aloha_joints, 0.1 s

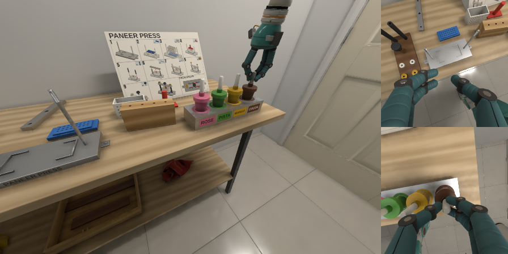R joints 60 78 -50 84 85 -83 118, 505 -457 135, 11 -3 -99, -15 -99 1, 5, tips 0 -12 145, 12 11 146, -12 9 146. L joints 65 83 -44 126 -96 77 -54, 437 250 233, 37 -16 -91, -40 -92 -1, 24, tips 0 21 145, 12 -20 147, -12 -20 146. Torso joints 484. Base. Head -27 36. Camera 186 -40 255, 72 -37 -59, -46 -89 0
[1.141, 1.454, -0.763, 2.201, -1.669, 1.341, -0.937, 0.19, 0.000, 0.021, 0.145, 0.012, -0.020, 0.147, -0.012, -0.020, 0.146, 1.053, 1.355, -0.875, 1.457, 1.476, -1.455, 2.052, 0.04, 0.000, -0.012, 0.145, 0.012, 0.011, 0.146, -0.012, 0.009, 0.146, 0.484, 0.000, 0.000, 0.000, -0.479, 0.629]

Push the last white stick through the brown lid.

[1.141, 1.454, -0.763, 2.201, -1.669, 1.341, -0.937, 0.19, 0.000, 0.020, 0.145, 0.012, -0.020, 0.147, -0.012, -0.020, 0.146, 1.053, 1.356, -0.874, 1.457, 1.476, -1.454, 2.052, 0.09, 0.000, -0.016, 0.145, 0.012, 0.015, 0.146, -0.012, 0.014, 0.146, 0.484, 0.000, 0.000, 0.000, -0.478, 0.629]
